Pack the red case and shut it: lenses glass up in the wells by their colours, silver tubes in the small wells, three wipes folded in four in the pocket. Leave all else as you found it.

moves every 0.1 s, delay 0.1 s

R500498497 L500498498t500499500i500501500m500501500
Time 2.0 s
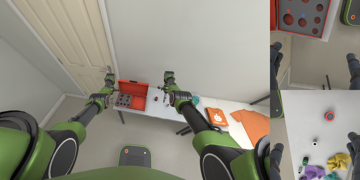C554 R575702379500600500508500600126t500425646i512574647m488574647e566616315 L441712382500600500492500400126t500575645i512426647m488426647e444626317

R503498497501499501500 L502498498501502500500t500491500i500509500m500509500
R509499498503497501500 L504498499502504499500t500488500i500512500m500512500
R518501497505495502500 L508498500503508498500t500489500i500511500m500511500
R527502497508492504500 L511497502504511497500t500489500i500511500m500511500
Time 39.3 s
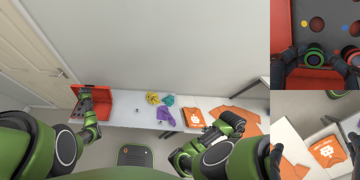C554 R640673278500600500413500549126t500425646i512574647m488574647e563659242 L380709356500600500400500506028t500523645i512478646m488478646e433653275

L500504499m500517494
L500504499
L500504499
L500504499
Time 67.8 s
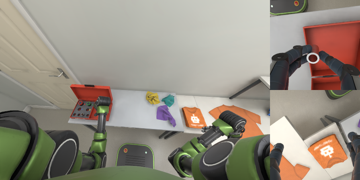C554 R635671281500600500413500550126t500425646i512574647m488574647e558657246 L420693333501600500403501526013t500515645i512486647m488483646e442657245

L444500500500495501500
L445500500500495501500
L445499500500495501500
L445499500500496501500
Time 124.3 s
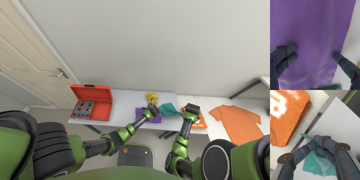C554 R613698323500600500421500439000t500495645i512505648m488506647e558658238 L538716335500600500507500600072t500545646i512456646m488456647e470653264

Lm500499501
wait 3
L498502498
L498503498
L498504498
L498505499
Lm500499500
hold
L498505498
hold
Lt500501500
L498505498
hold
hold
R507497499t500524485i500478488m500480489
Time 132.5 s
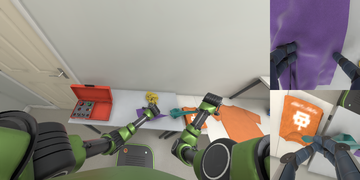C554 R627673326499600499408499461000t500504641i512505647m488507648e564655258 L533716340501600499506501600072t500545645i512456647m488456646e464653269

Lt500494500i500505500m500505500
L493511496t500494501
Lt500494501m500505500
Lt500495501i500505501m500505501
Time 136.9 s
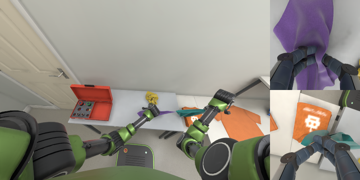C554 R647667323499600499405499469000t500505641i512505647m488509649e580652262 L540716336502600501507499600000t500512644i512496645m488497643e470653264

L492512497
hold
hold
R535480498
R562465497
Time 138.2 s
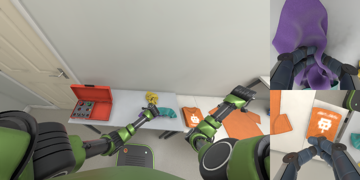C554 R664657323500600500405500470000t500511637i512495643m488497643e592646268 L539717336501600501507498600000t500511643i512496645m488496644e470654264

Rt500485508i500508503
L495511497
R498499500
R498499501
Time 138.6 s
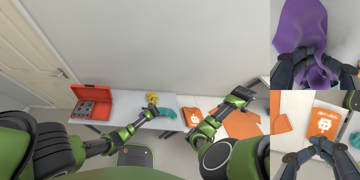C554 R664657322500600500405500470000t500509638i512497644m488498644e592646268 L539717336501600501507499600000t500510643i512496644m488496644e470653264

R498499501
R498499501
hold
hold
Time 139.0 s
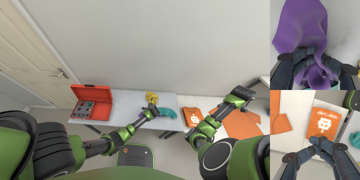C554 R664657323500600500405500470000t500509638i512497644m488498644e592646268 L539716336501600501507499600000t500510643i512496644m488496644e470653264

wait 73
R493502501500499500500t500484507i500510503m500509503 L493508497
R486506501500497500500t500471509i500521505m500521505 L491505497
R476510502500495500500t500460508i500534504m500534504 L489500497
R469513501500493500500t500455508i500540504m500541504 L487495497
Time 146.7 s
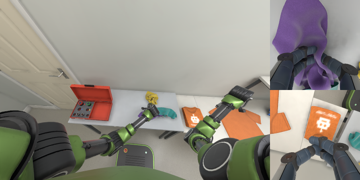C554 R660659323500600500406500467000t500506637i512497641m488502643e589648267 L537716336500600501507499600000t500509643i512496645m488497644e468654263

R462516501500491500500m500535503 L485490498m500518491
R458518502500490500500t500474501i500527501m500520499 L483488499
R456519502500490500500 L480490500500499500500
R455520502500490500500t500494500m500505500 L478493501500498500500
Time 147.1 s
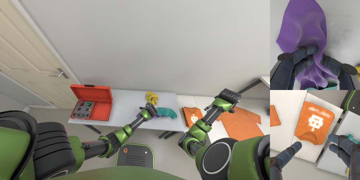C553 R645663326500600500410500457059t500462646i512537647m488538647e579650265 L529712337500600500506500600000t500508643i512496645m488498644e463653263

R455520503500490500500i500502500 L477495501
R455520503500490500500 L477497501500498500500
R456520503500490501500 L477497502
R456520502500490501500 L477497501500498500500
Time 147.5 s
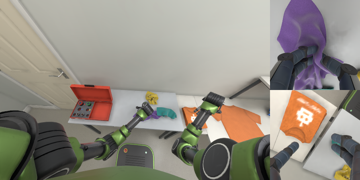C553 R629670328501600499416501446066t500458646i512541647m488541647e569653258 L521710338500600500504500600000t500508643i512496645m488498644e458654261

R456520502501490501500 L477497501
R456520502501490500500 L477498501500498500500
R456520503500490500500 L477497501
R456519503500490500500 L477497501500498500500
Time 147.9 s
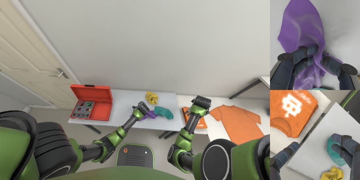C553 R613678329501600500423500436066t500458646i512541647m488541647e561655249 L513709339500600500502500600000t500508643i512496645m488498644e454655258

R460518502500491501500 L479497501
R465516501500492501500 L483498501
R474512501501494501500 L487498500500499501500
R482508501501495500500 L491499500
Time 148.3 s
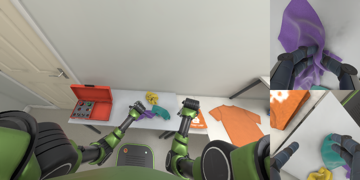C554 R595686330500600499430500428066t500458646i512541647m488541647e552657242 L503710341500600500501500600000t500508643i512496645m488498644e447657257

R490504500 L495499500
R496501499500499500500
R499500499
hold
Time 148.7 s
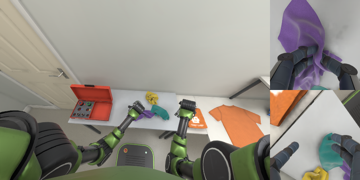C554 R593687331500600500432500427066t500458646i512541647m488541647e552657241 L502710341499600500500500600000t500508643i512496645m488498644e447657257

hold
hold
hold
hold
R500499499
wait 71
R493501499t500497500i500503500m500502500
R486504500500501500500t500493500i500507500m500506500
R475507502500502500500t500494500m500506500
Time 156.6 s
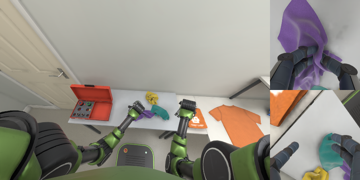C554 R592687331500600500432500427068t500456646i512542647m488542647e551657240 L502710341499600500500500600000t500508643i512496645m488498644e447657257

R467509504500503500500
R460512504500503500500
R456513505500504500500
R454514505500504500500
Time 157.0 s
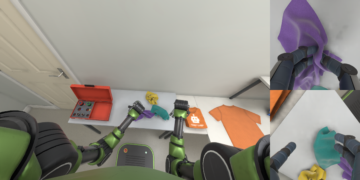C554 R580691332501600500429500429078t500452646i512547647m488547647e551657238 L502710341499600500500500600000t500508643i512496645m488498644e447657257

R453513506500504500500
R452514505500503501500
R453513505501503501500
R458512505501503501500
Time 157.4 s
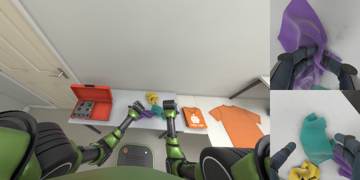C554 R563696335501600499426500432078t500452646i512547647m488547647e552657238 L502710341499600500500500600000t500508643i512496645m488498644e447657257

R464510504500503500500 L499499499
R472508503
R480506501500502501500 L499499499500500499500
R489503501
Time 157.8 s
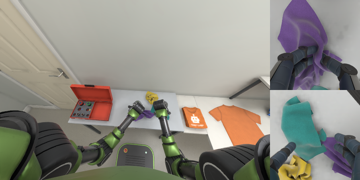C554 R551700336501600500424501435078t500452646i512547647m488547647e552657241 L502709341499600500500500600000t500508643i512496645m488498644e447657257

hold
R499499499500500500500 L500500499
hold
hold
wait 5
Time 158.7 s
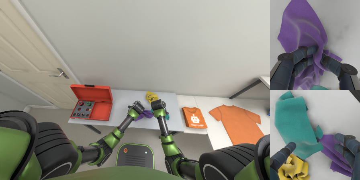C554 R549700336500600500424500436078t500452646i512547647m488547647e552657241 L502710341500600500500500600000t500508643i512496645m488498644e447657256

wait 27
R500501499t500505500i500495500m500495500
R500503500
R500505500i500495500m500495500
R501505500t500505500i500495500m500495500
R501506501t500505500i500495500m500495500
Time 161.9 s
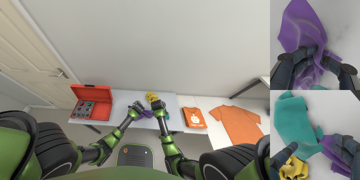C554 R550702337500600500424500436068t500457646i512542647m488541647e552657241 L502710341500600500500500600000t500508643i512496645m488498644e447657256

R502508501t500505500i500495500m500495500
R502509501t500505500i500495500m500495500
R502509500t500505500i500495500m500495500
R502508500t500505500i500495500m500495500
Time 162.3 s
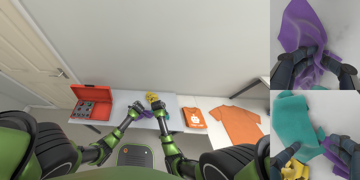C554 R550705337500600500424500436057t500462646i512537647m488536647e552657241 L502710341500600500500500600000t500508643i512496645m488498644e447657256

R502508500t500505500i500495500m500495500
R501507500t500505500i500495500m500495500
R501506501t500505500i500495500m500495500
R501505501t500505500i500495500m500495500
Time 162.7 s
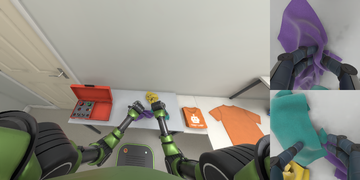C554 R551708338500600500424500436044t500469646i512531647m488530647e552657241 L502710341500600500500500600000t500508643i512496645m488498644e447657256

Rt500506500i500495500m500494500
R500501499t500506500i500495500m500495500
Rt500506500i500495500m500495500
Rt500506500i500495500m500495500
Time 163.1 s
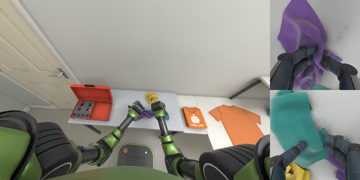C554 R551709338500600500424500436033t500475646i512525647m488525647e552657241 L502710341500600500500500600000t500508643i512496645m488498644e447657256

Rt500506500i500495500m500494500
Rt500506500i500495500m500494500
Rt500506500i500495500m500494500
Rt500506500i500495500m500494500
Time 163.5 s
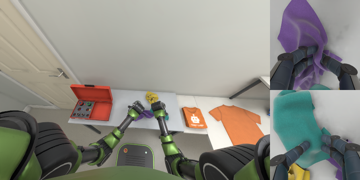C554 R551709338500600500424500436019t500482646i512520647m488518647e552657241 L502710341500600500500500600000t500508643i512496645m488498644e447657256

Rt500506500i500495500m500494500
Ri500495500m500494500
R500501499i500495500
Rt500504498i500497499m500497499
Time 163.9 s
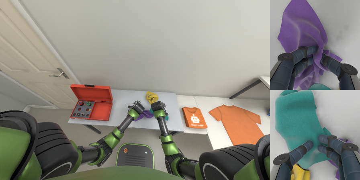C554 R551709338500600500424500436006t500489646i512513647m488511647e552657241 L502710341500600500500500600000t500508643i512496645m488498644e447657256

R500503499t500514494i500490496m500490496
R499503499t500517491i500488494m500487494
R499505499t500510496i500493497m500492497
R499505499t500502500i500499500m500497499
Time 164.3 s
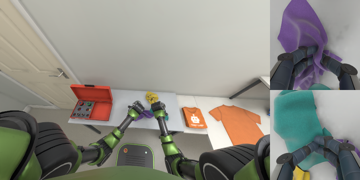C554 R551711338500600500423500436000t500499641i512506644m488505645e552657241 L502710341500600500500500600000t500508643i512496645m488498644e447657256

R500506499t500499501i500501501m500499500
R500505499t500498501i500502501m500500501
R500505499t500498501i500502501m500501500
R500505499t500498501m500501500
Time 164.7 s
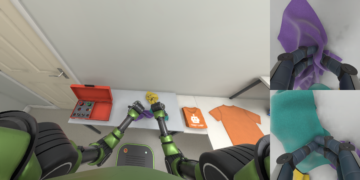C554 R551713338500600500424500436000t500496643i512508645m488506646e552657241 L502710341500600500500500600000t500508643i512496645m488498644e447657256

R500506499t500498501i500502501m500501500
R500506500t500497502m500501501
R500506500i500502501m500501501
R500506500
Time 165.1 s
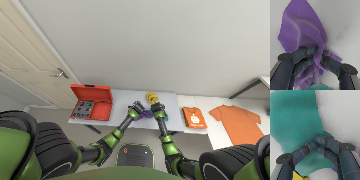C554 R551715338500600500424500436000t500495644i512508645m488507646e552657241 L502710341500600500500500600000t500508643i512496645m488498644e447657256

R500506499
R500499499
hold
R500499499
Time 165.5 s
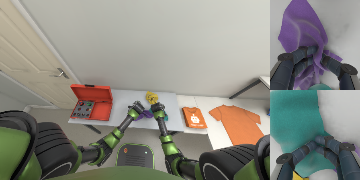C554 R552715338500600500424500436000t500494645i512509645m488507646e552657242 L502710341500600500500500600000t500508643i512496645m488498644e447657257

hold
hold
hold
hold
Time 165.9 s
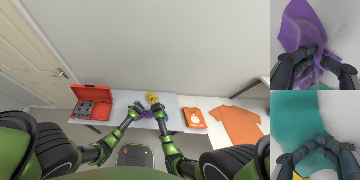C554 R556717334500600500424500435000t500494645i512509645m488507646e557659237 L506711336500600500500500600000t500508643i512496645m488498644e452659252

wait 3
R499502499
R499505499
R500507499
R500509499
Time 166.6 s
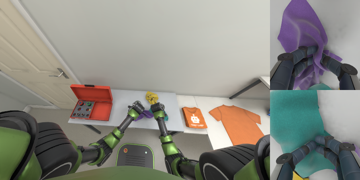C554 R551715338500600500424500436000t500494645i512508645m488506646e552657241 L502710341500600500500500600000t500508643i512496645m488498644e447657256

R500510499
R500510499
R500511498
hold
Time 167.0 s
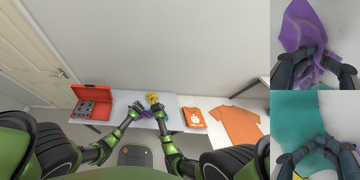C554 R552716339500600501423501436000t500495644i512509645m488506645e552657242 L502710341500600500500500600000t500508643i512496645m488498644e447657257

R500511498
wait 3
R500512499
hold
hold
R500512498 L498501501
L495501501
L492502500
L491502500
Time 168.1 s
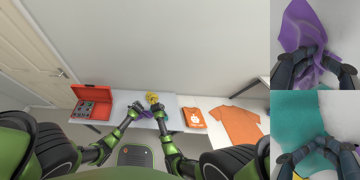C554 R551716339500600501423501436000t500495644i512509645m488505645e552657243 L501710341500600500500500600000t500508643i512496645m488498644e447657257

L489503500
L488503500
L487503500
L487502500
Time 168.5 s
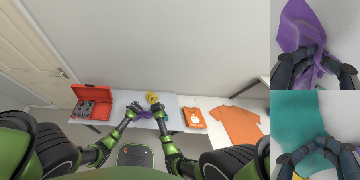C554 R552716339500600501423501436000t500495644i512509645m488505645e552657243 L497711341500600500500500600000t500508643i512496645m488498644e445657255

L487503500
L487503501
L488503501
L490502501
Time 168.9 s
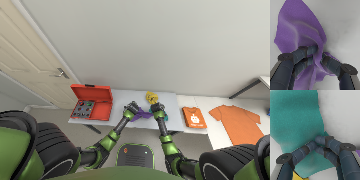C554 R551716339500600501423501436000t500495644i512509645m488505645e552657243 L492712341501600500500500600000t500508643i512496645m488498644e443657253

L492502500
L494501500
hold
hold
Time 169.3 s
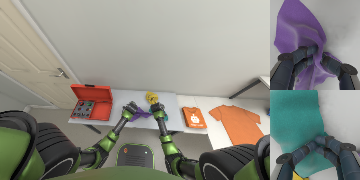C554 R551716339500600501423501436000t500495644i512509645m488505645e552657243 L490712341501600500501500600000t500508643i512496645m488498644e442657252

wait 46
L496500501
L493500501
L489500500
L487500500
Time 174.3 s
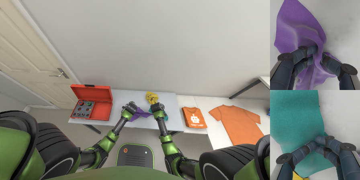C554 R551716339500600501423501436000t500495644i512509645m488505645e552657243 L488712341501600500501500600000t500508643i512496645m488498644e442657251

L485500500
L484501500
L483501500
L484500500
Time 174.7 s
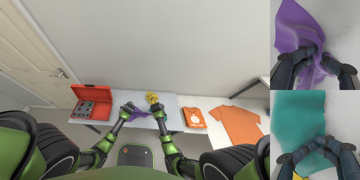C554 R551716339500600501423500436000t500496644i512509645m488505645e552657243 L483712341501600500501500600000t500508643i512496645m488497644e440657248

L487500500
R502512497 L491500500
hold
R502513497
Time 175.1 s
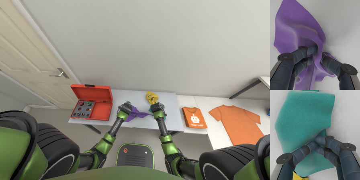C554 R551716339500600501423501436000t500496644i512509645m488505645e552657243 L480712341501600500501500600000t500508643i512496645m488498644e440657247

hold
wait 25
R503498497 L495503500
R503486497 L491504500
R502484498 L491503500
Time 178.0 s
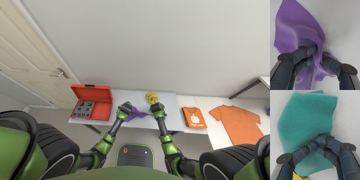C554 R551715339500600500423500436000t500495644i512510646m488506645e552657242 L479713341500600500501500600000t500508643i512496645m488498644e440657246

hold
hold
R499498498
hold
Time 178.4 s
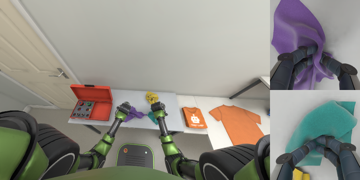C554 R556713334500600500424500435000t500494645i512510646m488507646e557659237 L481715335500600500500500600000t500508643i512496645m488498644e444659240

hold
hold
R501500500 L501501500
hold
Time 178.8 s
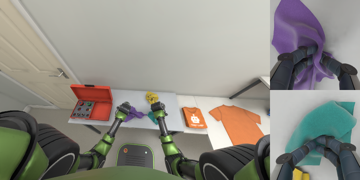C554 R551711338500600500424500436000t500494645i512510646m488507646e552657241 L477713340500600500500500600000t500508643i512496645m488498644e439657245

hold
hold
L500500499
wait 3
Lt500483491i500514493m500511494
Lt500505500i500491500m500489501
Lt500530503i500470502m500465503
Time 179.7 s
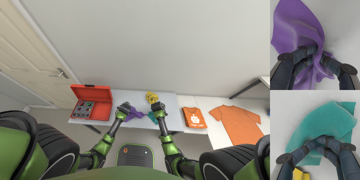C554 R551711338500600500424500436000t500494645i512510646m488507646e552657241 L477713340500600500500500600000t500508643i512495645m488497644e439657245

Lt500537503i500463502m500460502
R500500499 Lt500531502i500468501m500468501
Lt500515500i500483499m500484499
hold
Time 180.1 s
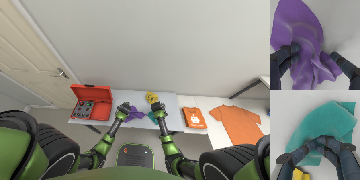C554 R551711338500600500424500436000t500494645i512510646m488507646e552657241 L477713340500600500500500600069t500544646i512458647m488457647e439657245

Lt500501500
Li500499500
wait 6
R500490499t500499500i500501500m500501500 L500489498
R501479499t500489502i500510502m500511502 L499478498
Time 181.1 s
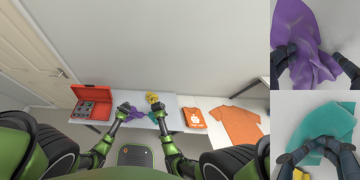C554 R551712338500600500424500436000t500494645i512510646m488507646e552657241 L477713340500600500500500600073t500545646i512456646m488455647e439657245

R505467499500498500500t500472502i500524502m500527502 L497465499
R512460499500496500500t500469500i500528500m500531500 L494458499
R519459499500493500500t500472499i500525499m500527499 L488455498500496500500
R526460499500491500500t500484498m500516498 L481456497500492500500
